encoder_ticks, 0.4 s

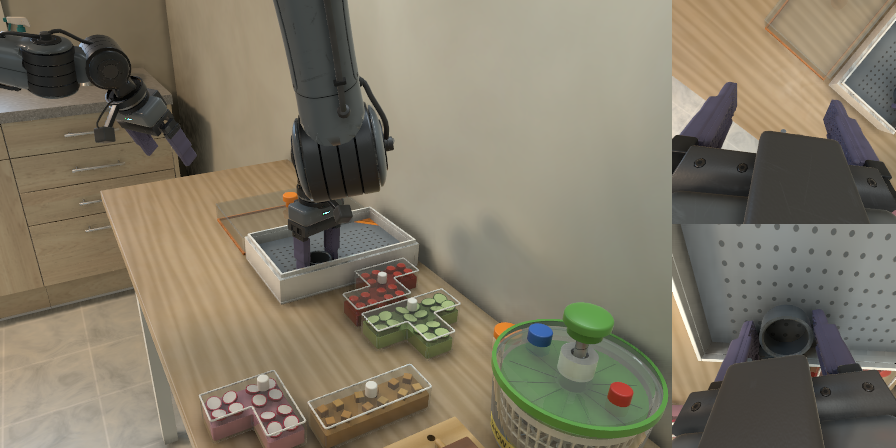R joints 6 9 -34 77 -39 -74 -3, 352 -74 48, -1 -1 -100, 97 -26 -1, 58. L joints -30 43 -35 133 27 -62 28, 289 220 225, 50 0 -87, 0 -100 0, 94. Torso joints 744. Base. Camera -393 -587 575, 76 48 -45, 54 -84 0
2111,2147,1656,2923,1604,1211,2009,58,1710,2538,1651,3561,2357,1339,2363,94,744,0,0,2048

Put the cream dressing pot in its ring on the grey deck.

2067,2126,1743,3004,1546,1135,2022,58,1710,2537,1650,3561,2359,1339,2362,94,744,0,0,2048
